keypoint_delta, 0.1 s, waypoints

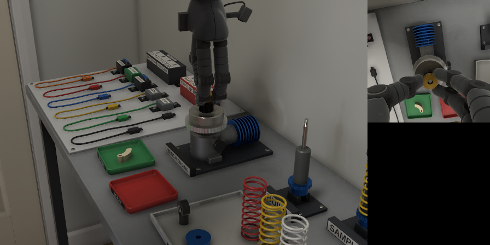R 38 388 910, 1 100 0, 24 0 -97, 14, tips 0 -20 176, 15 17 178, -15 17 177. Camera 529, 0 45 90, 100 1 0

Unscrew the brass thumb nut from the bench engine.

R500499500496500484504500516t500512495i500492497m500492497
